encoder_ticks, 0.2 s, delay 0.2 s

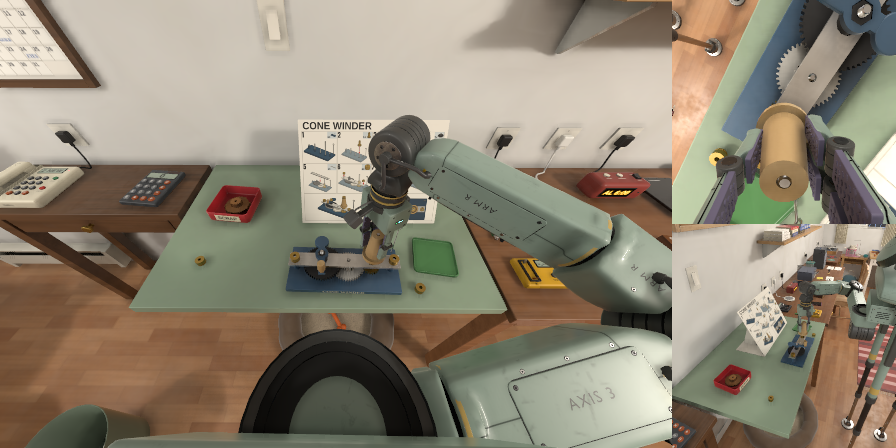R joints 84 99 -69 133 -68 98 -68, 536 -85 125, 0 0 -100, 86 51 0, 36. Torso joints 576. Base. Head 1 49. Camera 234 1 542, 66 1 -75, 1 -100 0
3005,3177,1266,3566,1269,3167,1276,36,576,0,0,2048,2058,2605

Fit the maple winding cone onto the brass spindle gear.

3009,3189,1258,3565,1272,3152,1358,26,576,0,0,2048,2057,2605
